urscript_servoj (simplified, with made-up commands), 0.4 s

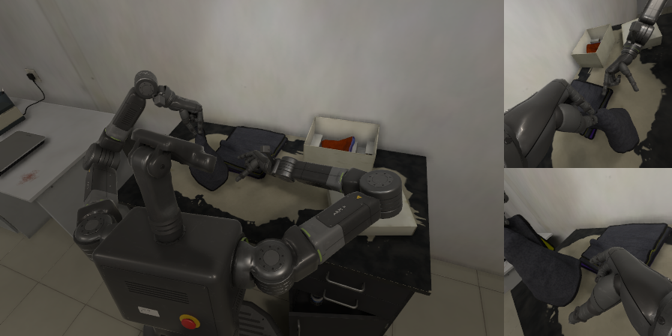R joints 109 49 -111 114 59 -7 102, 511 -9 127, -18 86 -47, 98 20 0, 71, tips 15 -12 123, 15 104 124, 6 43 74, -10 40 66, -21 39 59. L joints 99 37 -46 93 95 -94 7, 518 125 286, -11 -9 -99, -60 80 0, 0, tips 17 -37 126, 18 -53 126, 7 -45 63, -10 -43 56, -22 -42 51. Torso joints 150. Base. Camera -209 -303 870, 68 23 -70, 22 -97 -10
right: servoj([1.8986, 0.8542, -1.9363, 1.9878, 1.0235, -0.1179, 1.7801])
right: rq_move(66)
right: set_thumb([0.015, -0.012, 0.123])
right: set_index([0.015, 0.104, 0.124])
right: set_middle([0.006, 0.043, 0.074])
right: set_ring([-0.010, 0.040, 0.066])
right: set_little([-0.021, 0.039, 0.059])
left: servoj([1.7310, 0.6423, -0.8030, 1.6294, 1.6546, -1.6481, 0.1222])
left: rq_move(255)
left: set_thumb([0.017, -0.037, 0.126])
left: set_index([0.018, -0.053, 0.126])
left: set_middle([0.007, -0.045, 0.063])
left: set_ring([-0.010, -0.043, 0.056])
left: set_little([-0.022, -0.042, 0.051])
set_torso([0.150])
set_base([0.000, 0.000, 0.0000])

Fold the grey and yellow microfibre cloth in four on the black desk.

right: rq_move(0)
right: set_thumb([0.015, -0.035, 0.108])
right: set_index([0.021, 0.128, 0.109])
right: set_middle([0.004, 0.118, 0.113])
right: set_ring([-0.015, 0.099, 0.114])
right: set_little([-0.027, 0.078, 0.101])
left: set_thumb([0.016, -0.054, 0.120])
left: set_index([0.019, -0.038, 0.120])
left: set_little([-0.021, -0.042, 0.051])
set_base([0.000, 0.000, 0.0002])
